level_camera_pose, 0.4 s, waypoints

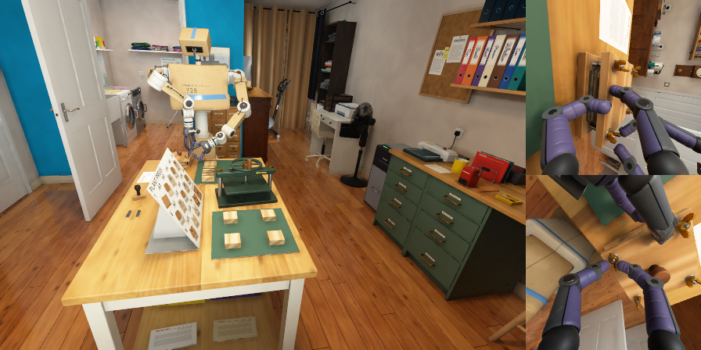R -467 567 1637, -1 100 0, -44 0 -90, 10, tips 0 -14 146, 0 13 147. L -451 594 1561, -82 43 -37, -39 -90 -17, 0, tips 0 1 147, 0 -11 108. Base. Camera 1464, 2 41 91, 100 -5 0
R383642659499600500456500410010t500500500i500500500 L387648640418543463461410483000t500500500i500500500 B500500500

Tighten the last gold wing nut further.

R384645659500600500440500420010 L388651641419545463459411482000t500480488i500500501
